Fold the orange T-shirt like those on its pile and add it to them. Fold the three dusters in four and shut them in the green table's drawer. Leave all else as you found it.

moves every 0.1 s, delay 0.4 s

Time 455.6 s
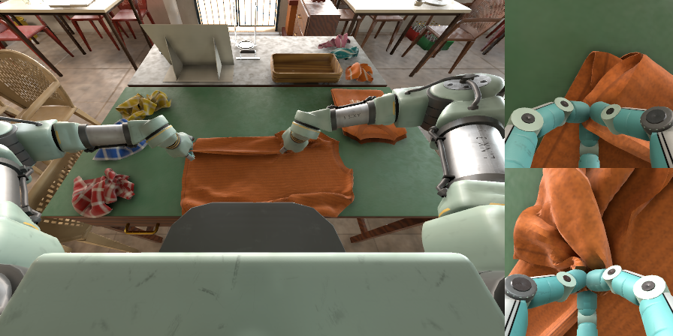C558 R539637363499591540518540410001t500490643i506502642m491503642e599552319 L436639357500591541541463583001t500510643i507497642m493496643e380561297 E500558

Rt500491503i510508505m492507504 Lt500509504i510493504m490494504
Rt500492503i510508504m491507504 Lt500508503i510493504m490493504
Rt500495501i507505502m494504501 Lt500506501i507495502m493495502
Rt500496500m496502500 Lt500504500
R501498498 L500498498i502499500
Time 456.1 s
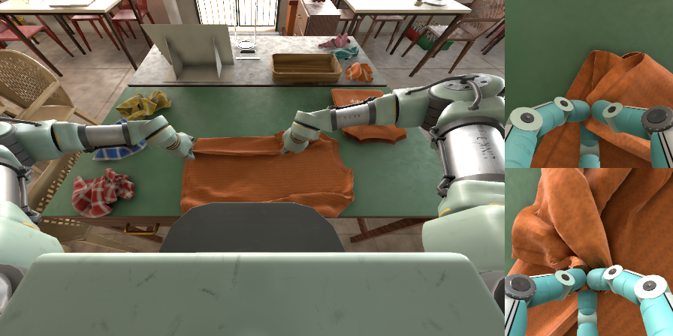C558 R539637363500591540518540410006t500487644i508504643m490504644e599552319 L436639356500591541541463583006t500512644i509496644m491495644e380561297 E500558

hold
Rt500497500i503502500m497502500 Lt500503500i503499500m497499500
R500499498t500497500i504502499m496502500 L500498498t500504500i503498500m497498500
R500499497t500497500 L501498497t500503500
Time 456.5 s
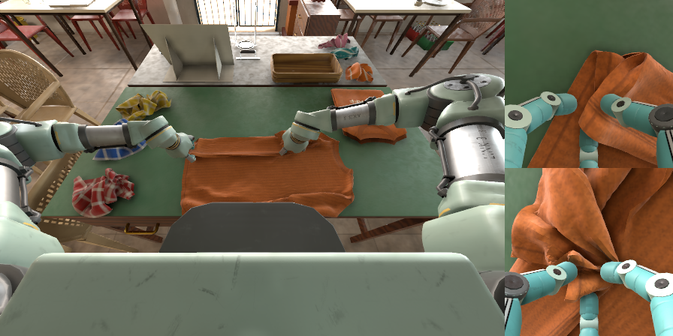C558 R539637362500591540518540410027t500478647i519511647m481511647e599552319 L436639356500591541541463583028t500522647i519489647m481489647e380561297 E500558

R500499495t500495500i505503500m495503500 L500499495t500505500i505497500m495497500
R500499493t500496500i504502500 L500499494t500503500i503498500m497499500
R501499491t500494500i506503500m494503500 L500499492t500507500i506497500m494497500
R501499490t500497500i503502500m497502500 L500498491t500503500i503499500m497499500
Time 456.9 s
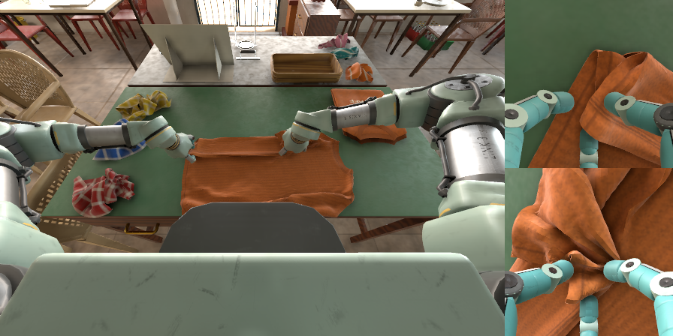C558 R539637362500591540518540410034t500475647i521513647m478512647e600552319 L436639356500591541541463583034t500525647i522488647m478487647e380561296 E500558

R501499489499500500500t500493500i506503500m494503500 L499498488499500500500t500507500i506497500m494496500
R501498487498500500500t500496500i503502500m497502500 L499498486497500500500t500502500i503498500m497498500
R501497482494500500500t500494500i505503500m495503500 L498497481493500500500t500506500i506497500m495497500
R501495477490500500500t500497500e501491500 L498495477489500500500t500503500i503498500m497499500
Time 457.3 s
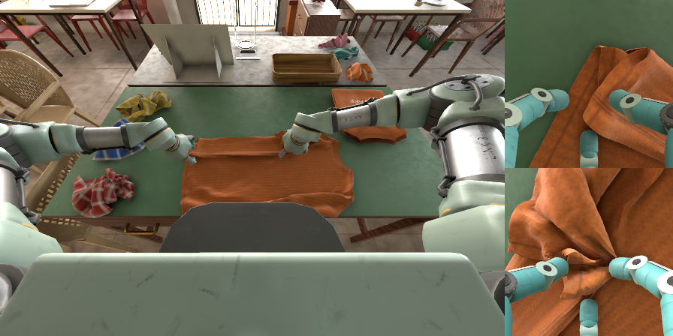C558 R539637360500591540518540410045t500469647i527515646m473515647e600552319 L436639354500591541541463583045t500531647i526485647m474485647e379561296 E500558

R501492477487500500500t500496500i504502500m496503500 L498492475487500500500t500505500i504497500m495497500
R502489482486500500500t500497500i503502500m497502500 L498490477487500500500i502498500m497498500
R504484492488501500500t500497500i503502500 L498486481489500500500t500503500i503498500m497498500
R506479501490501500500t500498500m498501500 L498480486491500500500t500503500
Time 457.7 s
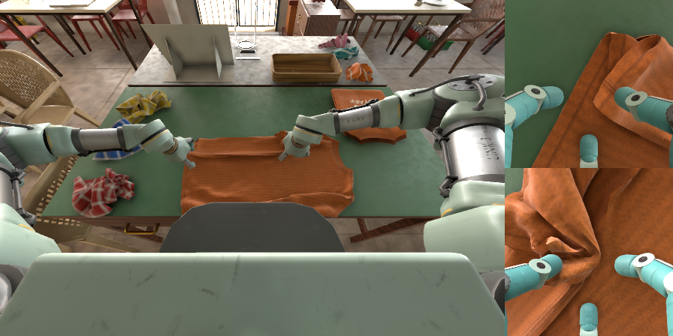C558 R539637356500593537518537409056t500463647i531518646m469518647e601551318 L435638349500593537541466585056t500536647i531482647m469482647e378560294 E500558

R508470511492501501500i502501500 L498473489492500500500
R510462519493501501500t500498500i502501500m498501500 L499466492493500500500t500502500i502499500m498499500
R512453529494502501500 L499460493493500500500
R514449536494502500500 L500456495493500500500
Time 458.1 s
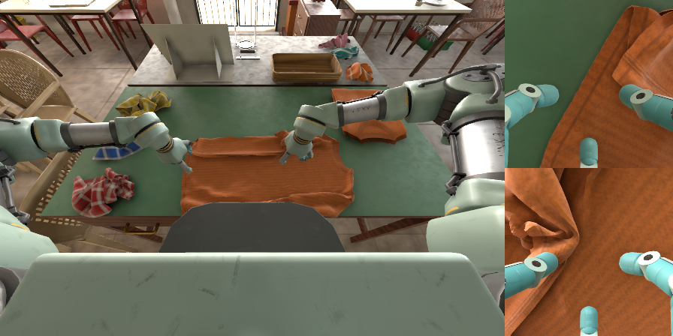C558 R541633351500598522518522404065t500459647i535520646m465520647e602546318 L434634342500597523541479589065t500541647i535480647m465480647e377556293 E500558

R513451537495502500500 L500458496494500500500e502474502
R511459532495501500500 L500465497495500500500
R507473521 L500477498
hold
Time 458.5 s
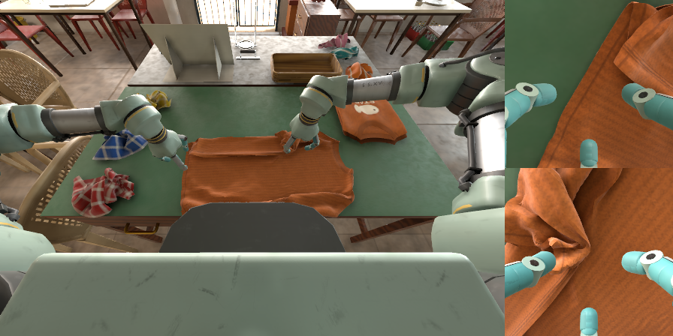C558 R543622357500599516516515403068t500458647i536521646m464521647e602540317 L434625339500599516541485590068t500542647i536479647m464479647e376551293 E500558

hold
hold
hold
hold
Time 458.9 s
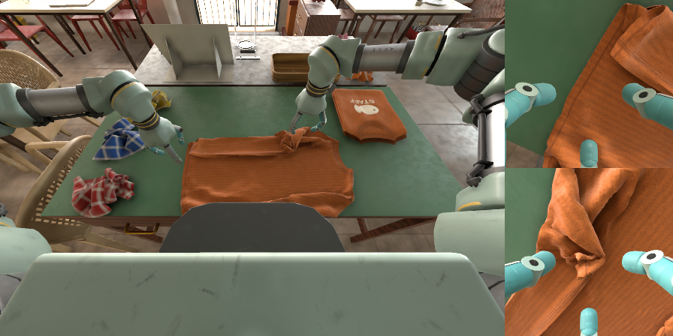C558 R546610367500599510515510402068t500458647i537521646m464521647e600533317 L433614339500599511541490591068t500542647i536479647m463479647e376544293 E500558

R498502503
R495505508500501500500t500501500i499499500m501499500
R491511515499501500500t500505499i495497499m506497499
R488514520498502500500t500503500i498499500m502499500
R486517523498502500500t500507499i492495499m508495499
R485517524498502501500t500499500i500500501m500500501
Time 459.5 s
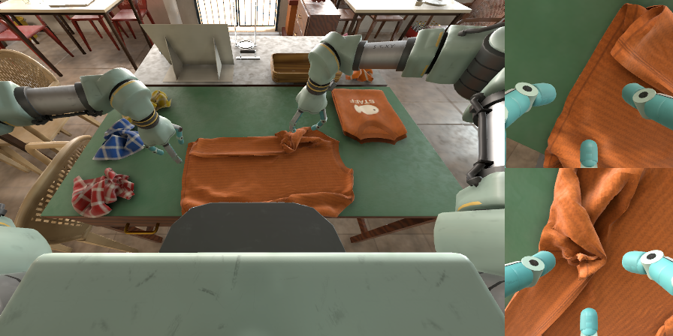C558 R546609368500599510515510402068t500458647i537521646m464521647e598533318 L433614339500599511541490591068t500542647i536479647m463479647e376543293 E500558

R485518524498502501500t500500501m499500500
R485517524498502500500t500499501i502501501m498501501
R488515520499502500500
R490512516499502500500
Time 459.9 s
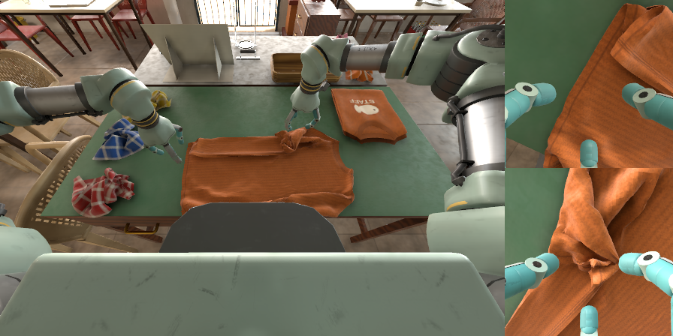C558 R543613374500600508513508401060t500462646i533519646m467519646e592536322 L433614339500599511541490591068t500542647i536479647m463479647e376543293 E500558

hold
R498503504
L501498499
R501499499
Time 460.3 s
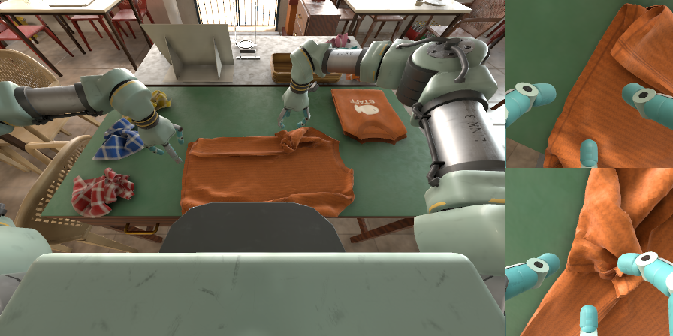C558 R538619382500600506511506401060t500462647i533519647m467519647e582541326 L433614339500599511541490591068t500542647i536479647m463479647e376543293 E500558

hold
hold
R499503498500498500500t500501500i499499500m501500500
R496507498499496500500t500504500i496498500m503498500
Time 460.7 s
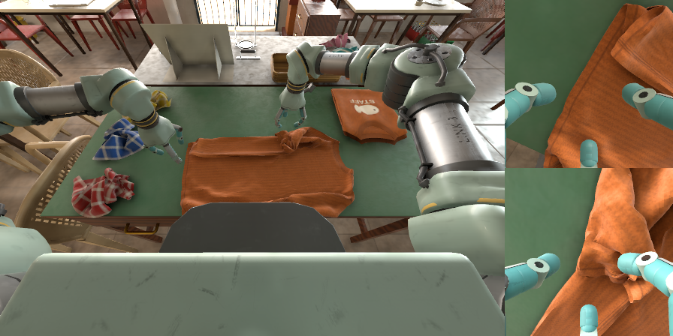C558 R536621384500600505510505401060t500462647i533519647m467519647e578544327 L433614339500599511541490591068t500542647i536479647m463479647e376543293 E500558

R493514498498493500500t500508498i491495497m510494497
R490518498498491500500t500504500i497498500m503498500
R490521497497490500500t500506499i493496498m507496498
R491521497497490500500t500513497i485491495m515492495
R495519497498491500500t500502500i498499500m503498500
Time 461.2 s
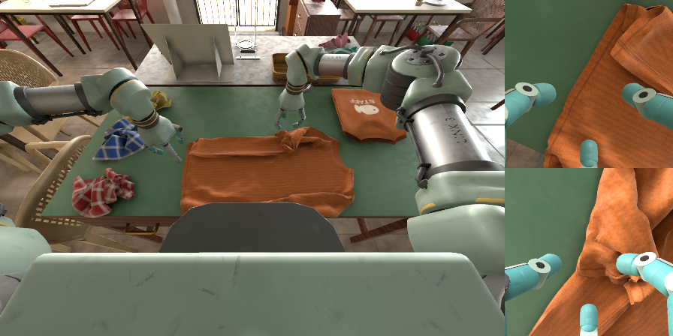C558 R536623384500600505512505401056t500464647i531518647m469518647e578544327 L433614339500599511541490591068t500542647i536479647m463479647e376543293 E500558

R497518497498492500500t500509497i489494496m511494496
R500516498t500494502i507504503m492504503
R500516498
R501514498
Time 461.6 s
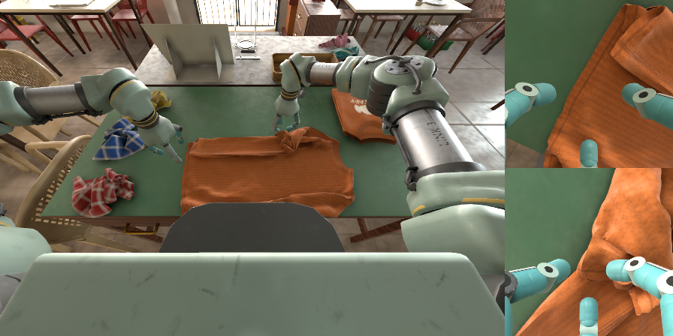C558 R532630384500600501523501403030t500475645i520511644m481511644e573549328 L433614339500599511541490591068t500542647i536479647m463479647e376543293 E500558

R502513498
R502510498
R502506498
R501503498
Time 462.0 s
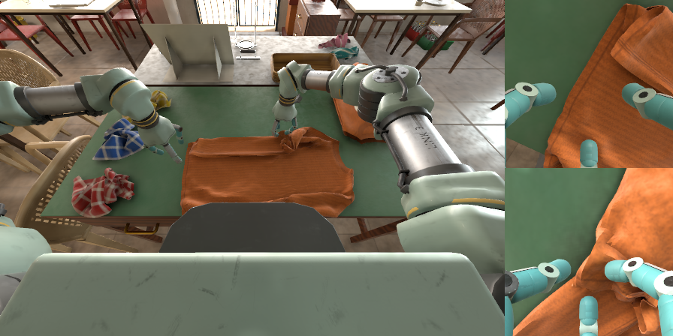C558 R532636384500600500529500404039t500472646i523513646m477513646e570553328 L433614339500599511541490591068t500542647i536479647m463479647e376543293 E500558

hold
hold
hold
hold
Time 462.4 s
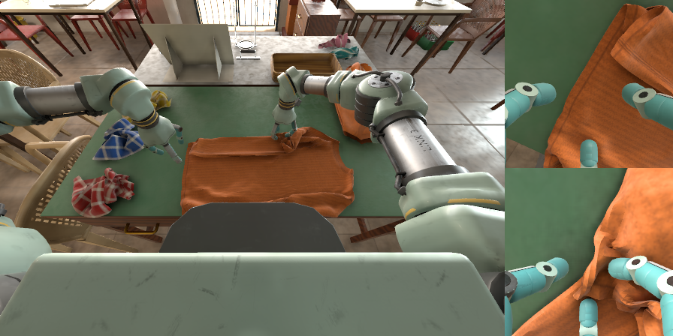C558 R532639383500600500529500404042t500470647i525514646m474514646e570556328 L433614339500599511541490591068t500542647i536479647m463479647e376543293 E500558

hold
hold
R502499498
hold
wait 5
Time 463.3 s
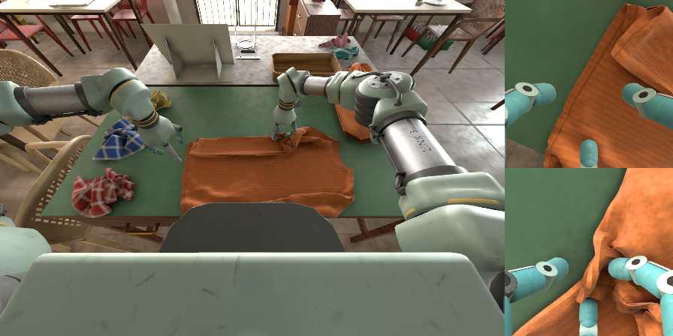C558 R532640383500600500529500404043t500470647i525514646m474514646e570556328 L433614339500599511541490591068t500542647i536479647m463479647e376543293 E500558

Rt500505498i494497498m507497498
Rt500502500i499499500m502499500
Rt500507498i492495497m509495497
Rt500501501i500500501m500500501
Rt500504499i494497499m506497498
Rt500511496i486492494m515492494
Rt500503499i497498499m504498499
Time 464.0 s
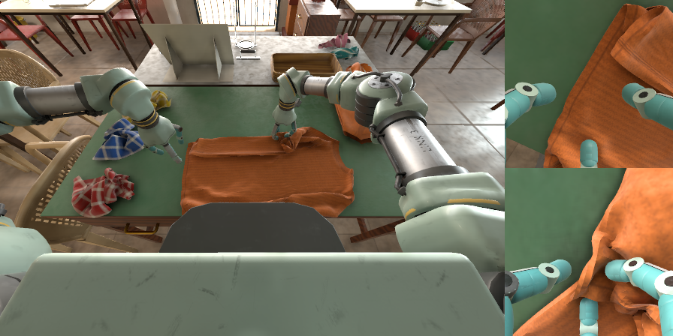C558 R532640383500600500529500404036t500473646i522513645m477513646e570556328 L433614339500599511541490591068t500542647i536479647m463479647e376543293 E500558

Rt500498502i504502503m496502503
hold
R501499498t500499502i503502503m496502503
Rt500508497i489494495m511494495
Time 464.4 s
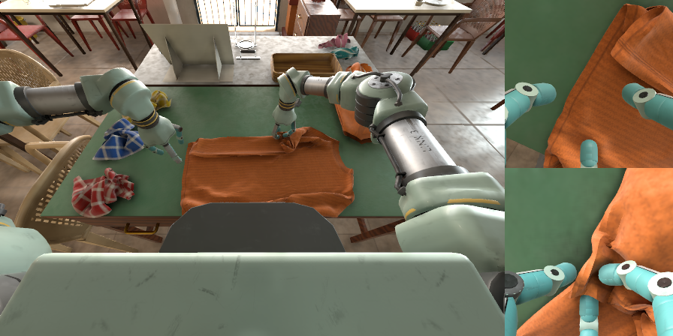C558 R532640383500600500529500404016t500481644i513508643m487508643e570556328 L433614339500599511541490591068t500542647i536479647m463479647e376543293 E500558

Rt500502500i499500500m501500500
Rt500507498i490495496m509494496
Rt500512495i486492492m514492492
Rt500519490i477487485m522487485
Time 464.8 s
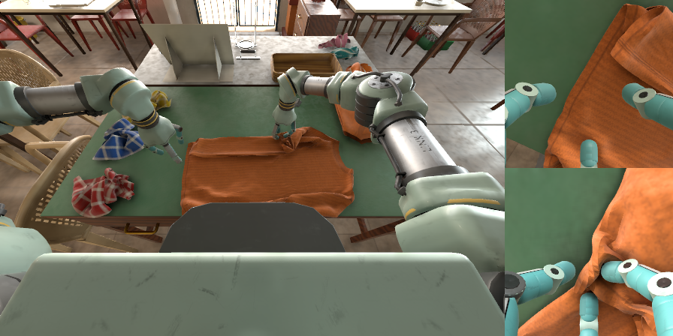C558 R532640383500600500529500404027t500478646i519511647m482511646e570556328 L433614339500599511541490591068t500542647i536479647m463479647e376543293 E500558

Rt500518490i479488485m521488485
Ri480489485m521489485
Rt500519489i477487482m524487482
Rt500521486i474485478m526485478
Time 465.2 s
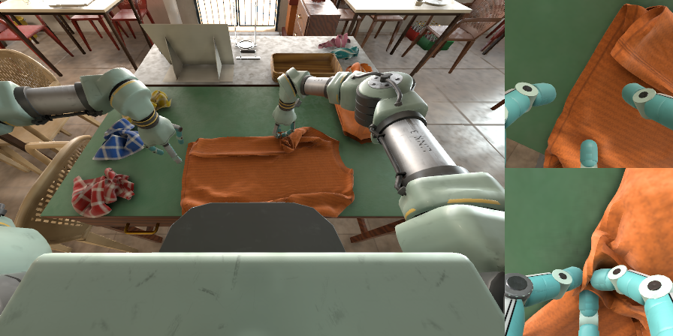C558 R532640383500600500529500404004t500488643i508504642m492504642e570556328 L433614339500599511541490591068t500542647i536479647m463479647e376543293 E500558

R501499498t500522486i473485477m527485477
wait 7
R501494499
R502489500
R502482501
R502477502
R503474501501501500500
R503474500501503500500
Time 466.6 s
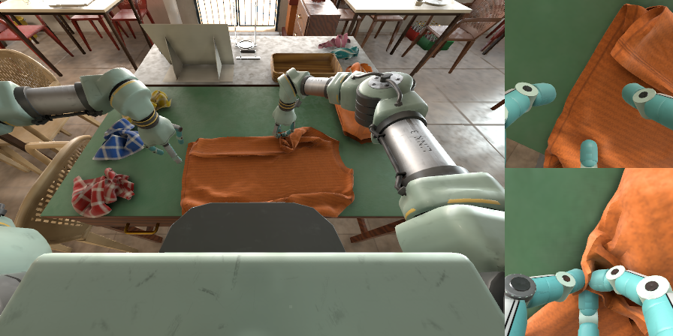C558 R532640383500600500529500404003t500489643i508504642m492504642e570556328 L433614339500599511541490591068t500542647i536479647m463479647e376543293 E500558

R505474498502506500500
R506474497503508500500
R508474495503509500500
R509475493503510501500
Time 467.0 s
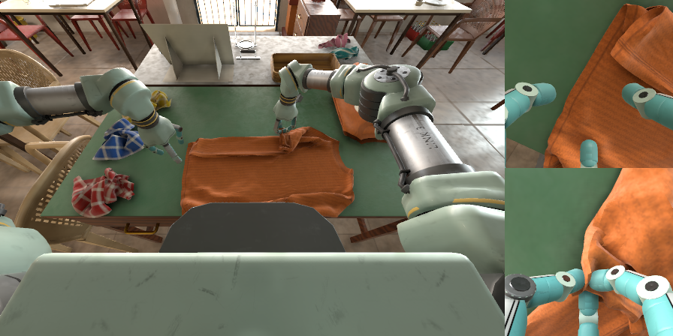C558 R533634384500600500528500404003t500489643i508504642m492504642e571552328 L433614339500599511541490591068t500542647i536479647m463479647e376543293 E500558

R511476492503510501500
R513476491503510501500
R514476489503510500500
R515477488502510500500
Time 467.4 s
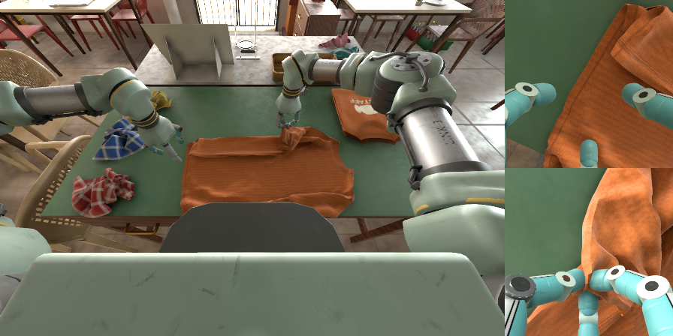C558 R534626384500600503521503402003t500489643i508504642m492504642e575546328 L433614339500599511541490591068t500542647i536479647m463479647e376543293 E500558

R514480488502508500500
R512485490502506500500
R507490493501504500500
Rm527485477
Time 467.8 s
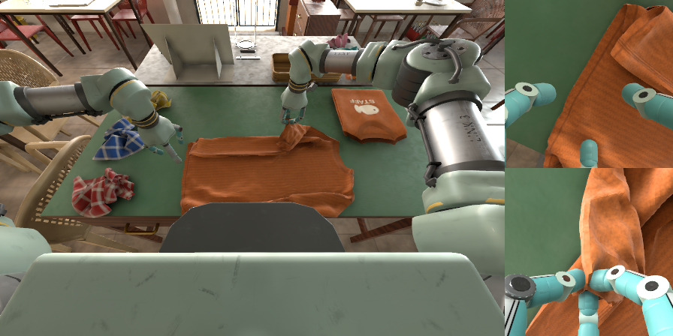C558 R538618382500600506510506401003t500489643i508504642m492504642e582541326 L433614339500599511541490591068t500542647i536479647m463479647e376543293 E500558

hold
hold
hold
hold
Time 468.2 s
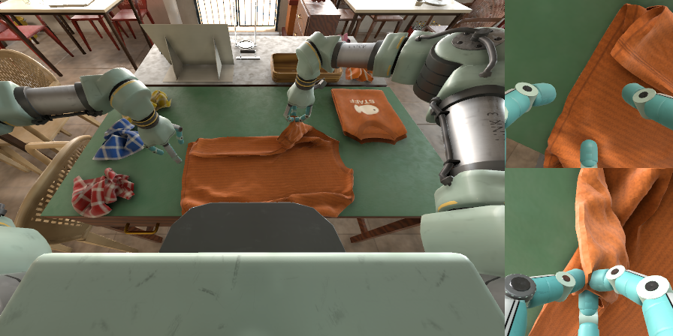C558 R541613379500600509502509400003t500489643i508504642m492504642e588537323 L433614339500599511541490591068t500542647i536479647m463479647e376543293 E500558

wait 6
R506496495
R512493491
R521490485
R526489481
R527491477
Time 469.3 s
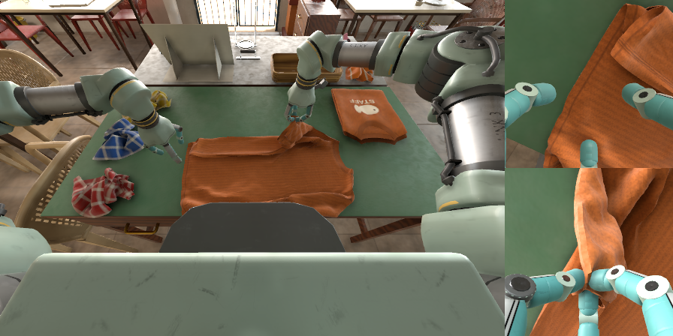C558 R542613379500600508501508400002t500489643i508504642m492504642e588537323 L433614339500599511541490591068t500542647i536479647m463479647e376543293 E500558

R526493474
R522496473
R519500472
R515506470
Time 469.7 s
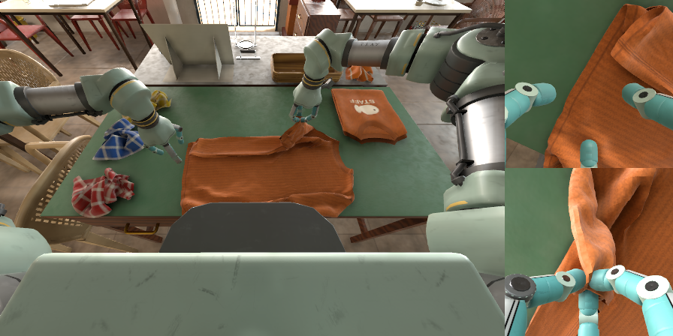C558 R547610375500600508501508400002t500489643i508504642m492504642e594534320 L433614339500599511541490591068t500542647i536479647m463479647e376543293 E500558

R513511468
R511516467
R510520467500500500500
R508522469502498499500e513507491
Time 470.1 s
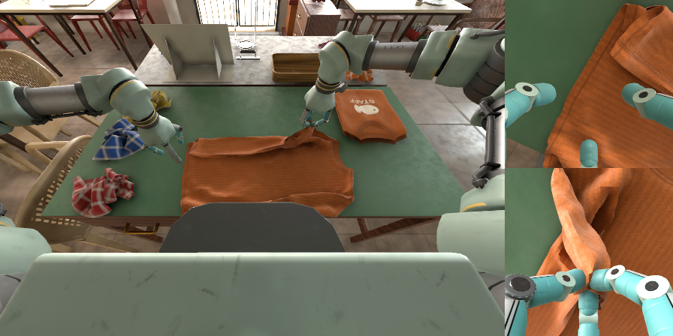C558 R554609367500600509501509400002t500489643i508504642m492504642e604533315 L433614339500599511541490591068t500542647i536479647m463479647e376543293 E500558

R506523471504496497500e510506493
R504524473507494494500e505507497
R503525474508492492500
R502528475510491491500
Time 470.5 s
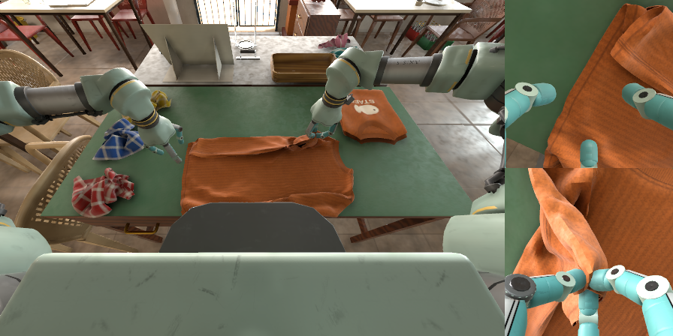C558 R558614357500600509501509400002t500489643i508504642m492504642e611535310 L433614339500599511541490591068t500542647i536479647m463479647e376543293 E500558

R502528477510491491500
R501525481509492493500t500522485
R500520485507494494500
R500512490
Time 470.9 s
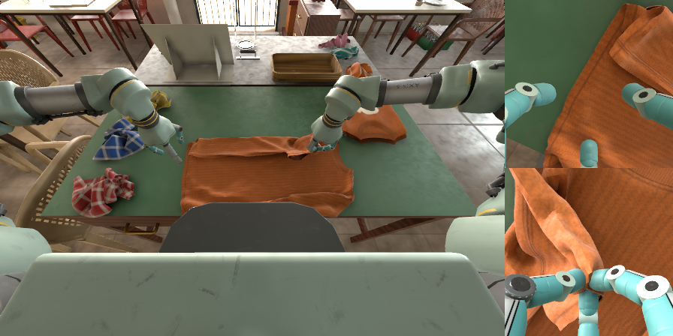C558 R560622349505599515507515401002t500489643i508504642m492504642e614537308 L433614339500599511541490591068t500542647i536479647m463479647e376543293 E500558

R499506494502498498500
hold
hold
hold
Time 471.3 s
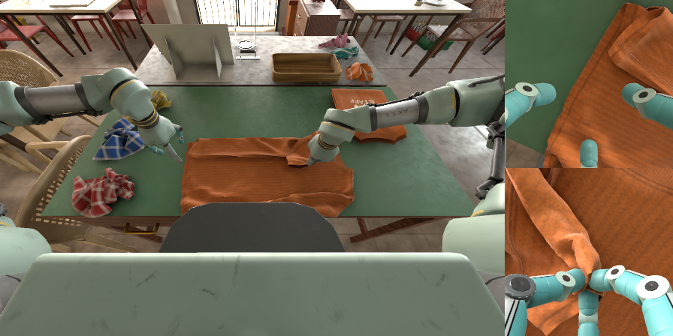C558 R561631343512596526518524405002t500489643i508504642m492504642e614541310 L433614339500599511541490591068t500542647i536479647m463479647e376543293 E500558

hold
hold
hold
hold
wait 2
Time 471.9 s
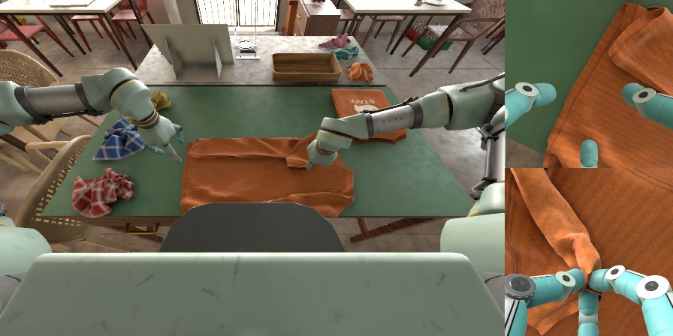C558 R561633342513595528520525405002t500489643i508504642m492504642e613542310 L433614339500599511541490591068t500542647i536479647m463479647e376543293 E500558

hold
R499503496
R496506493
R494510491
R493510490
R493511490
R493510490501500500500
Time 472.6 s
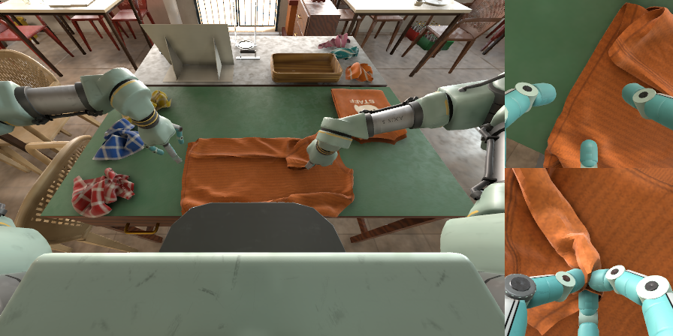C558 R561633342513595528520525405002t500489643i508504642m492504642e613542310 L433614339500599511541490591068t500542647i536479647m463479647e376543293 E500558

hold
hold
hold
hold
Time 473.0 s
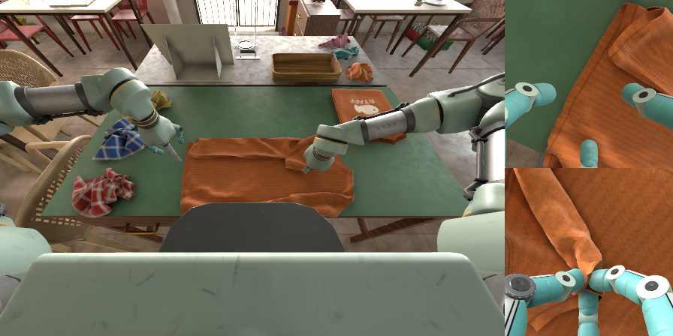C558 R559636339513595528520525405002t500489643i508504642m492504642e611545312 L433614339500599511541490591068t500542647i536479647m463479647e376543293 E500558

hold
hold
R500499499
hold
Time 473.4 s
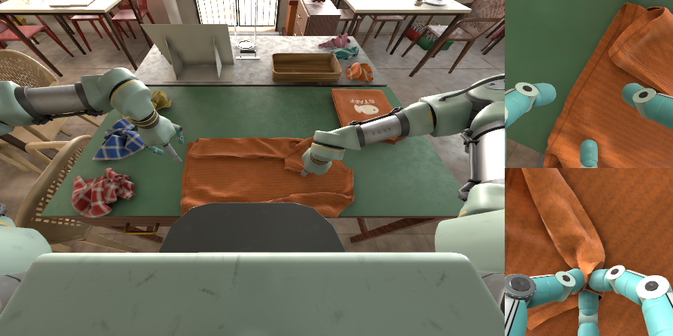C558 R557638337513595528520525405002t500489643i508504642m492504642e610547313 L433614339500599511541490591068t500542647i536479647m463479647e376543293 E500558

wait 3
R500499499
hold
R500500499
Rt500519489i476487482m524487482
R500500498t500516491i479488485m521489485
Rt500514492i482490487m518490487
R499499497t500506497i492496495m508496495
R499499497t500493502i507504503m494504503
R499499497t500489503i512507504m489507504
R499499497t500485503i516510504m485510504
R499499496i512507503
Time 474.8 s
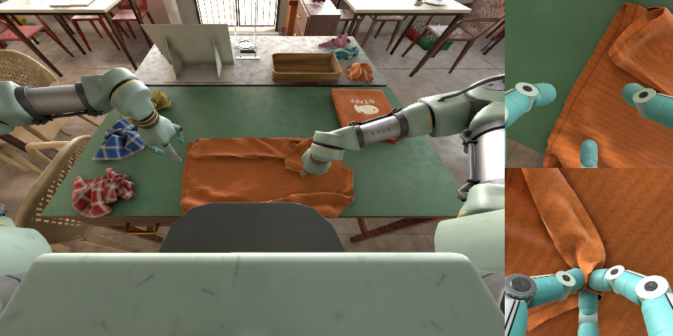C558 R557639337513595528520525405003t500489644i508504642m492504643e610547313 L433614339500599511541490591068t500542647i536479647m463479647e376543293 E500558

R499499495i507504501
R499499495t500496500i504502500m496502500
R499499494t500494500i505503500m495503500
R498499493
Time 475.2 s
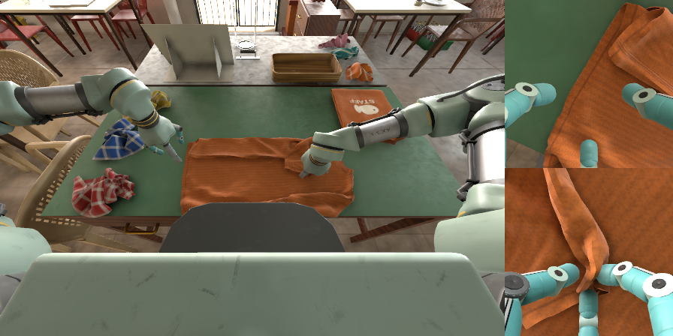C558 R557639337513595528520525405024t500479646i517510646m483509646e610548313 L433614339500599511541490591068t500542647i536479647m463479647e376543293 E500558

R497499491t500494500i505503500m494503500
R497499490499500501500i504503500
R496497487495501502500t500495500i505503500m495503500
R495493482491502505500
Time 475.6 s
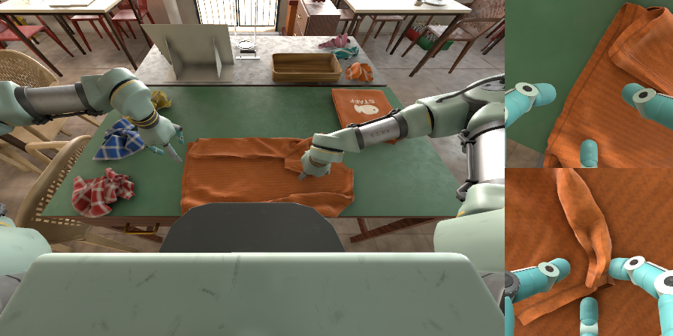C558 R556639335513595528520526405041t500471647i525514647m476514647e609548313 L433614339500599511541490591068t500542647i536479647m463479647e376543293 E500558

R494488481488503506500t500496500i504502500m496502500e509493493
R496483484487503507500e510488492
R498476490488503507500t500498500m498501500
R501469495490503506500
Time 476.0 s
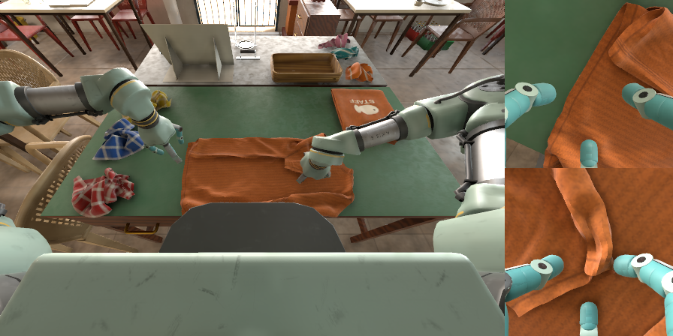C558 R555639332512596527520524405054t500465647i530518647m470517647e609548313 L433614339500599511541490591068t500542647i536479647m463479647e376543293 E500558

R504460498491503505500t500498500i501501500m499501500
R507451500492503504500t500499500
R509448500493503503500t500499500i501501500m499501500
R509452499494503503500
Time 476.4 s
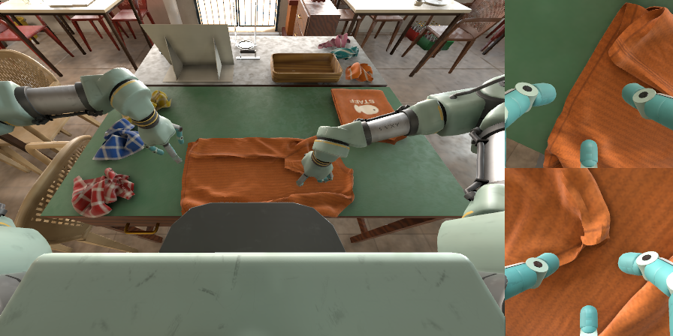C558 R554634327506599513516512402062t500461647i534519647m466519647e612545311 L433614339500599511541490591068t500542647i536479647m463479647e376543293 E500558

R507464499496502502500
R504479499
hold
hold
